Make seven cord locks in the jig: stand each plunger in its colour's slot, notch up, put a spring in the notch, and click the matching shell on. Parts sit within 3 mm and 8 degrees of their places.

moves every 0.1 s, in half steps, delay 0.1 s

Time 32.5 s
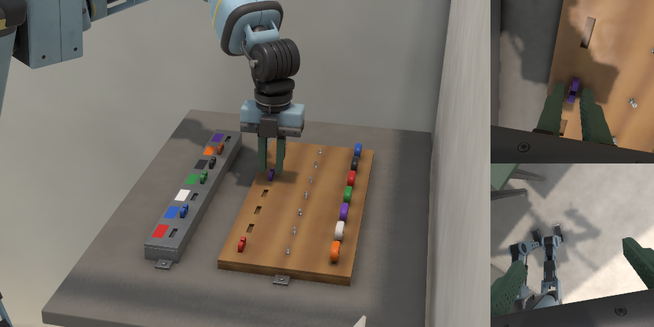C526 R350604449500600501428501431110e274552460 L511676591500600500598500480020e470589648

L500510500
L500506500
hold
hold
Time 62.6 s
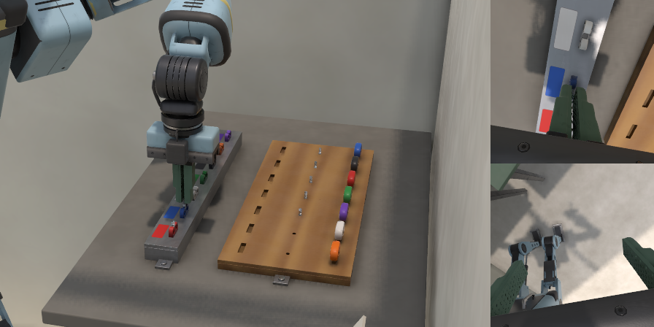C526 R350604449500600501428501431110e274553460 L473669551499600500598501479004e482579619

L500510500
L500506500
hold
hold
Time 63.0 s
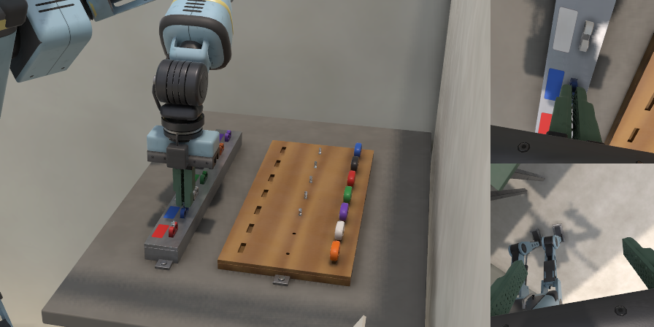C526 R350604449500600501428501431110e274553460 L473671551500600501598501479004e482579618

L500500500500500500514
hold
hold
hold
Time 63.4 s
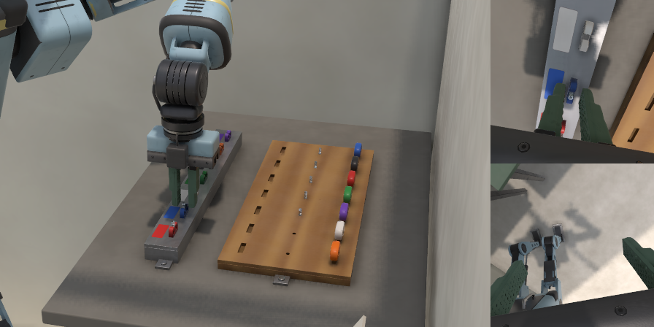C526 R350604449500600501428501431110e274553460 L473671551500600501598501479018e482579618

L500498500
L500490500
L504484500
L528482503
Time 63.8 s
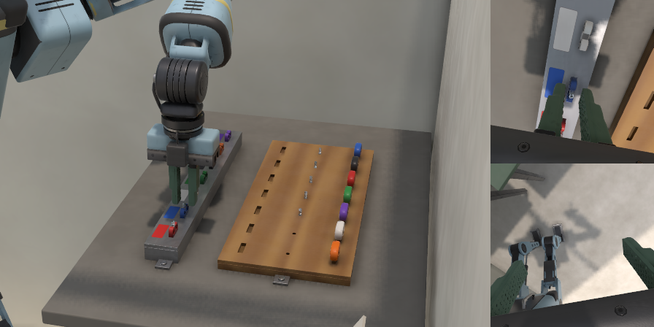C526 R350604449500600501428501431110e274553460 L474669551500600500598501479018e482578619

L559484506
L585492510
L604498512
L612502513
